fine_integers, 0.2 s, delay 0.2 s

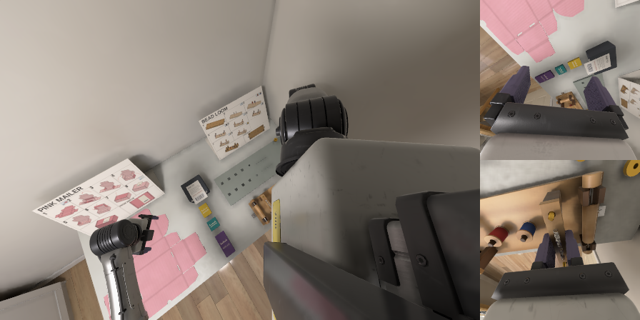R -149 -286 93, 0 0 -100, -78 -63 0, 21. L 497 4 328, 0 0 -100, 0 -100 0, 94. Base. Head -86 69. Camera 164 -56 975, 3 -36 -93, -100 -7 0
-14865,-28579,9332,-28347,13483,-14,2076,49733,429,32828,-31415,-6,1,9400,0,0,0,-15017,11999

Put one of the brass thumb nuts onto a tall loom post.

-14862,-28583,9427,-28347,13482,-7,3576,49737,428,32834,-31415,-6,-1,9400,3,0,0,-15017,11999
